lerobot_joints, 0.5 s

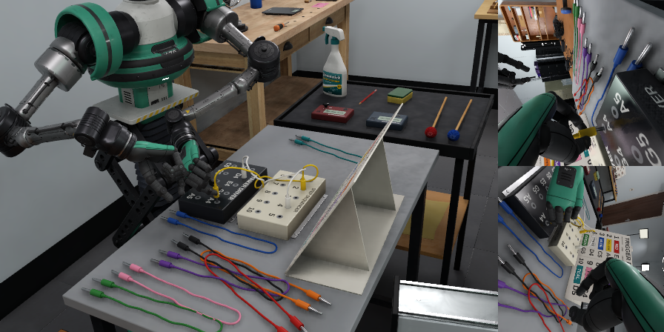R joints -6 58 17 111 93 -67 -90, 458 -350 988, 57 -4 -82, 8 100 0, 8, tips 15 30 124, 16 63 125, 6 44 74, -10 40 66, -21 39 60. L joints 70 0 -111 101 -1 -79 36, 391 -161 884, 75 27 -61, -34 94 -1, 0, tips 15 -37 124, 16 -58 125, 6 -44 68, -10 -40 59, -21 -40 54. Torso joints 312. Base. Camera 1230 -990 1550, -58 67 -46, 78 63 -7
{"right_j1.pos": -6.1, "right_j2.pos": 58.2, "right_j3.pos": 16.6, "right_j4.pos": 110.9, "right_j5.pos": 92.7, "right_j6.pos": -66.6, "right_j7.pos": -89.9, "right_grip.pos": 9, "right_thumb_x.pos": 14.9, "right_thumb_y.pos": 30.1, "right_thumb_z.pos": 124.4, "right_index_x.pos": 15.7, "right_index_y.pos": 63.0, "right_index_z.pos": 125.1, "right_middle_x.pos": 6.3, "right_middle_y.pos": 43.7, "right_middle_z.pos": 74.2, "right_ring_x.pos": -10.1, "right_ring_y.pos": 40.0, "right_ring_z.pos": 66.2, "right_little_x.pos": -21.3, "right_little_y.pos": 39.0, "right_little_z.pos": 59.9, "left_j1.pos": 70.4, "left_j2.pos": 0.2, "left_j3.pos": -111.1, "left_j4.pos": 100.7, "left_j5.pos": -0.5, "left_j6.pos": -78.5, "left_j7.pos": 35.7, "left_grip.pos": 0, "left_thumb_x.pos": 14.9, "left_thumb_y.pos": -36.7, "left_thumb_z.pos": 123.9, "left_index_x.pos": 16.1, "left_index_y.pos": -58.4, "left_index_z.pos": 125.1, "left_middle_x.pos": 6.3, "left_middle_y.pos": -43.6, "left_middle_z.pos": 67.6, "left_ring_x.pos": -9.7, "left_ring_y.pos": -40.0, "left_ring_z.pos": 59.5, "left_little_x.pos": -21.0, "left_little_y.pos": -40.4, "left_little_z.pos": 54.0, "t1.pos": 312.3, "forward.pos": 0.0, "left.pos": 0.0, "turn_left.pos": 0.0}

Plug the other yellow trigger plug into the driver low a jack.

{"right_j1.pos": -5.7, "right_j2.pos": 58.3, "right_j3.pos": 16.2, "right_j4.pos": 110.5, "right_j5.pos": 92.8, "right_j6.pos": -66.6, "right_j7.pos": -90.0, "right_grip.pos": 8, "right_thumb_x.pos": 15.2, "right_thumb_y.pos": 30.7, "right_thumb_z.pos": 124.1, "right_index_x.pos": 15.5, "right_index_y.pos": 63.5, "right_index_z.pos": 125.1, "right_middle_x.pos": 5.5, "right_middle_y.pos": 43.7, "right_middle_z.pos": 74.2, "right_ring_x.pos": -10.4, "right_ring_y.pos": 40.2, "right_ring_z.pos": 65.6, "right_little_x.pos": -21.0, "right_little_y.pos": 39.0, "right_little_z.pos": 60.3, "left_j1.pos": 68.8, "left_j2.pos": -0.2, "left_j3.pos": -112.2, "left_j4.pos": 98.2, "left_j5.pos": -2.1, "left_j6.pos": -77.1, "left_j7.pos": 36.6, "left_grip.pos": 0, "left_thumb_x.pos": 19.9, "left_thumb_y.pos": -73.3, "left_thumb_z.pos": 104.2, "left_index_x.pos": 23.3, "left_index_y.pos": -22.6, "left_index_z.pos": 104.3, "left_middle_x.pos": 6.3, "left_middle_y.pos": -44.7, "left_middle_z.pos": 62.7, "left_ring_x.pos": -10.6, "left_ring_y.pos": -41.6, "left_ring_z.pos": 56.6, "left_little_x.pos": -21.3, "left_little_y.pos": -41.5, "left_little_z.pos": 50.7, "t1.pos": 312.2, "forward.pos": 0.0, "left.pos": 0.1, "turn_left.pos": 0.0}
